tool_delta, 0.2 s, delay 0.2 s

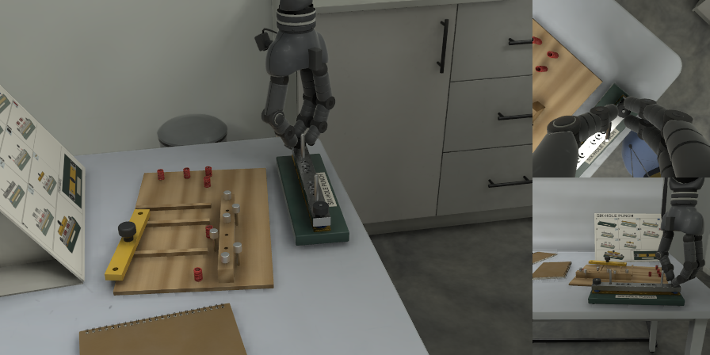R 36 483 1030, 0 100 0, 75 0 66, 8, tips 0 -16 177, 15 13 177, -15 16 178. Camera 553, -2 48 88, 100 3 0

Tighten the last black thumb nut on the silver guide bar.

R503502502500500595499t500500500i500500500m500498500
